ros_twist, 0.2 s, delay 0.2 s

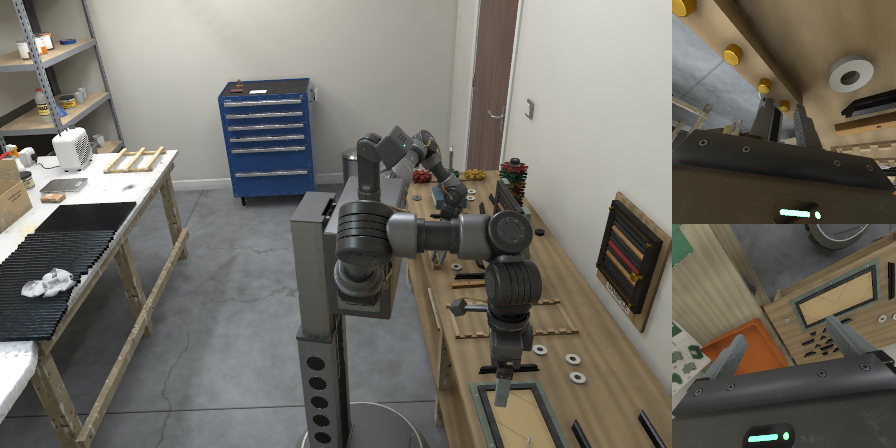R 378 -537 1279, 0 0 -100, 0 100 0, 110. L 234 521 819, -22 -34 -91, 83 -55 0, 30. Base. Camera 266 -1260 2001, -21 84 -49, 98 22 -5

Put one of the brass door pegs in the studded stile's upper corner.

right_twist: {linear: {x: 0.000, y: 0.000, z: 0.000}, angular: {x: 0.00, y: 0.00, z: 0.00}}
right_gripper: {position: 0.110}
left_twist: {linear: {x: 0.000, y: 0.000, z: 0.000}, angular: {x: 0.00, y: 0.00, z: 0.00}}
left_gripper: {position: 0.000}
cmd_vel: {linear: {x: 0.000, y: 0.000}, angular: {z: 0.00}}
